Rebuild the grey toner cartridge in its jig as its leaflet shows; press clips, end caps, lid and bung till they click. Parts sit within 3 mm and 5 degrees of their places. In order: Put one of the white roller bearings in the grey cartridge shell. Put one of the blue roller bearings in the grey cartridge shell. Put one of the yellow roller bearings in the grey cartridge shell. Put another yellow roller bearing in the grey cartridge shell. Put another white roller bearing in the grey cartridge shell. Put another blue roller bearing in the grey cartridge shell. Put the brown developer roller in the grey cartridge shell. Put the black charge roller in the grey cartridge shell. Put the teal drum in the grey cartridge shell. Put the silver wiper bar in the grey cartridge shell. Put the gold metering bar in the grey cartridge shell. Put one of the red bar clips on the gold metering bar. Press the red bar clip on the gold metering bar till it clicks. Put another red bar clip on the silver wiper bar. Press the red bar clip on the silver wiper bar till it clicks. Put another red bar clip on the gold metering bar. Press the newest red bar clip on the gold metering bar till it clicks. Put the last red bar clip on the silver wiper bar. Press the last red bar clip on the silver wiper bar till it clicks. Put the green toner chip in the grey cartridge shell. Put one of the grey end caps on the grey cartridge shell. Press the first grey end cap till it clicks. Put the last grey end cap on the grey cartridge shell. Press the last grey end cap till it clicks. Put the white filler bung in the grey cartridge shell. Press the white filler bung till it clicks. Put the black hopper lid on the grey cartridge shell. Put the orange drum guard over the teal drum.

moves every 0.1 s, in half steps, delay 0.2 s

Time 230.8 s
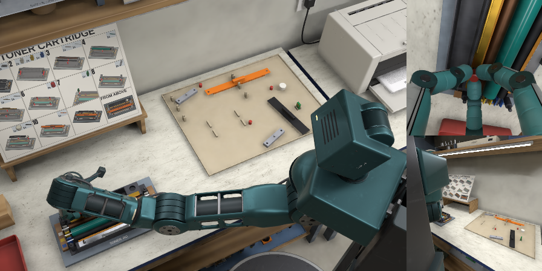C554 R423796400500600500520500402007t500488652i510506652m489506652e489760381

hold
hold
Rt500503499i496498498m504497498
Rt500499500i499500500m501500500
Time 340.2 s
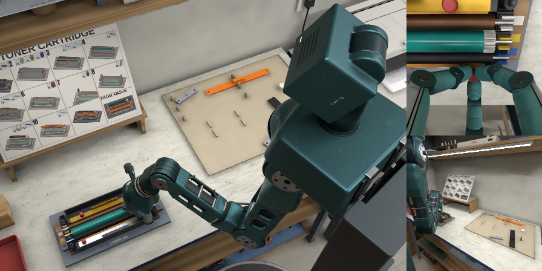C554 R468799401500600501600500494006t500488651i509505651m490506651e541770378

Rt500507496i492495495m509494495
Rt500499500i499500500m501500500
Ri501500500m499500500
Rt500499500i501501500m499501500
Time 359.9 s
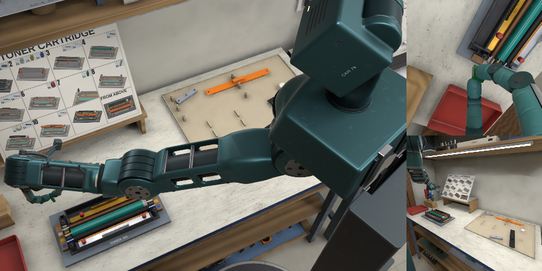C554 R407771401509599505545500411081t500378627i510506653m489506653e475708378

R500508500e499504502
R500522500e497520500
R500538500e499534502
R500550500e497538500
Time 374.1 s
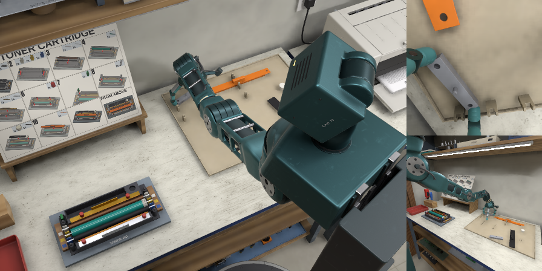C554 R500807518500600500472500404139t500443650i599557634m446531652e522739442

R491426469500484500500t500517499m512493500
R486434441500476500500t500513498m516491500
R488456415500468500500t500508497m519489500
R487476395498464499500
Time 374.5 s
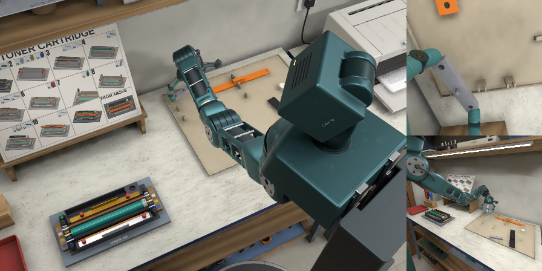C554 R499794514499600501480500402139t500448652i599557634m442533652e522745438

R490488381498460499500
R492496371498460499500
R493500366498464499500
R492502368496468499500
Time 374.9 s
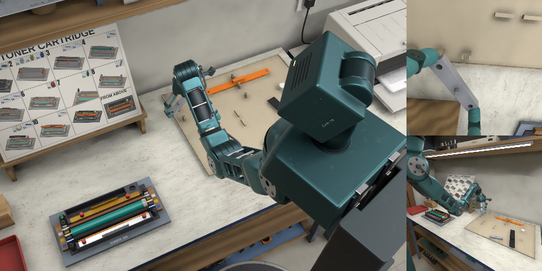C554 R496790495500600501503501400139t500445651i599557634m444532652e525761424

R488502370496472499500
R480502372498474499500
R467502372498470499500
R450502378496466499500
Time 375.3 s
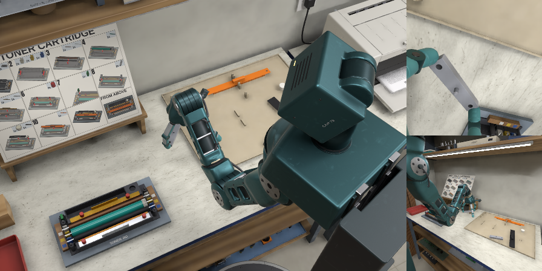C554 R493789463500600501529501404139t500445651i599557634m445532652e528772407

R437502385496464499500
R425502392498462499500
R415502399498460499500
R409500404497464500500
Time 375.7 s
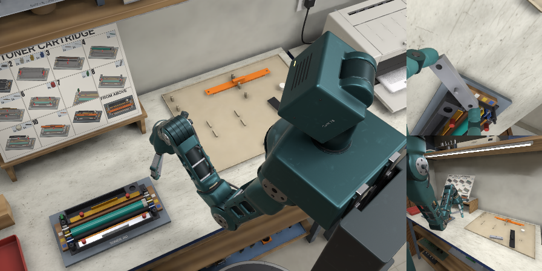C554 R481790438500600501552501414139t500445651i599557634m445532652e528777394

R403500410499470502500
R398500416499474502500
R394500421499478502500
R393500423499482502500
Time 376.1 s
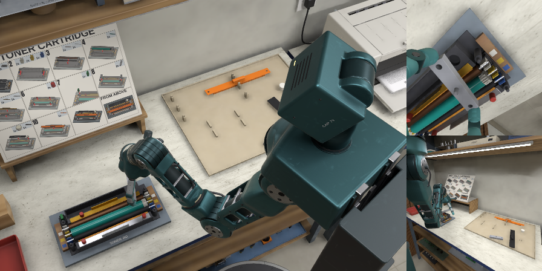C554 R464790421501600501570500428139t500445651i599557634m445532652e521776388

R392500421499486502500
R394500421499488502500
R402502421499488502500
R418508429499490502500
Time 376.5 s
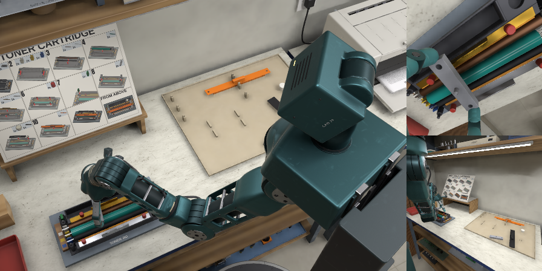C554 R438790403501600501580500440139t500445651i599557634m445532652e508770383

R444516447499492502500
R469516468
R488508486
hold
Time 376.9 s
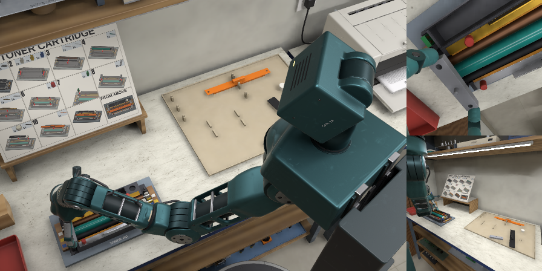C554 R423792390501600500584499446139t500445651i599557634m445532652e497763377

hold
R494504505497494498500
R487508511496490495500
R490512510498492496500
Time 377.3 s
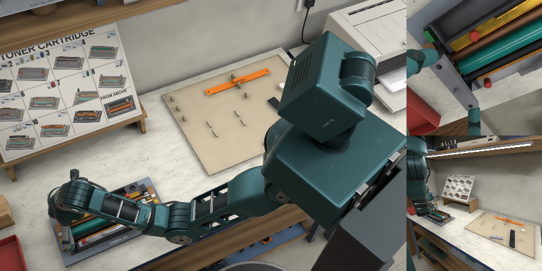C554 R422793389501600500584499446139t500445651i599557634m445532652e497762376

R496514502498496499500
R501516498
R500512500
R500506500
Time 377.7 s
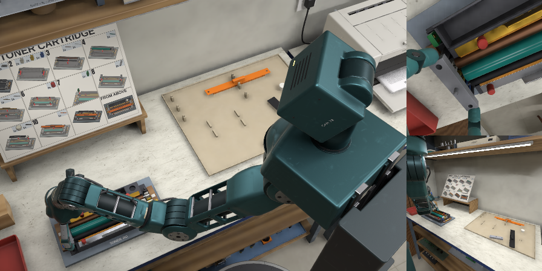C554 R420795390503600498587496450139t500445651i599557634m445532652e495761378

hold
hold
Rt500486500m494504500
Rt500485500m491505500
Rt500485499m490506500
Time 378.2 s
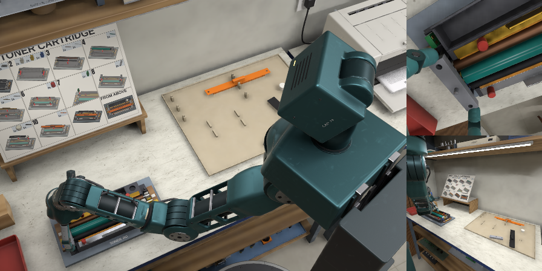C554 R421797390503600498587496450139t500445651i599557634m445532652e496762378

Rt500493500m496502500
Rt500500502m502499500
Rm504498500
hold
